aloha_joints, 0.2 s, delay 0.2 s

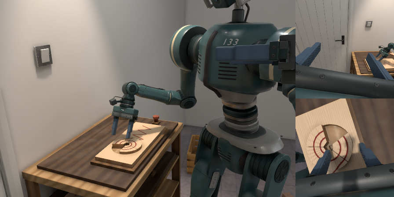R joints -23 22 28 125 47 -89 144, 320 -360 90, 39 22 -90, 50 -87 0, 68. L joints 30 35 38 119 -74 94 -30, 388 306 519, 55 -84 -7, -83 -52 -21, 110. Torso joints 484. Base. Camera 728 614 591, -47 -83 -31, -86 50 -3
[0.526, 0.611, 0.655, 2.073, -1.296, 1.635, -0.517, 1.00, -0.396, 0.379, 0.485, 2.182, 0.820, -1.551, 2.515, 0.62, 0.484, 0.000, 0.000, 0.000]

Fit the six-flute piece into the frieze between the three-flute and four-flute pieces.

[0.526, 0.611, 0.655, 2.073, -1.296, 1.635, -0.517, 1.00, -0.424, 0.597, 0.557, 1.989, 1.188, -1.637, 1.975, 0.65, 0.484, 0.000, 0.000, 0.000]
